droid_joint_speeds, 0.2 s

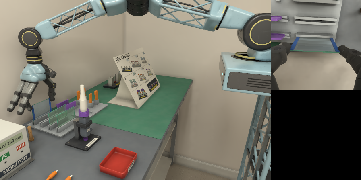R joints -3 73 39 54 -41 65 -47, 907 293 101, 0 1 -100, 10 99 1, 95, tips 0 -63 176, 30 119 161, 0 56 178, -30 117 164. Torso joints 647. Base. Camera 245 932 468, 30 -89 -34, -94 -33 3

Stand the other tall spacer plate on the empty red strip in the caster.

[0.07, -0.07, 0.13, 0.04, -0.08, 0.09, 0.03, 0.47, 0.000, 0.012, -0.001, 0.000, -0.033, 0.024, 0.000, -0.005, -0.005, 0.000, -0.022, 0.018, 0.005, 0.000, 0.000, 0.00]
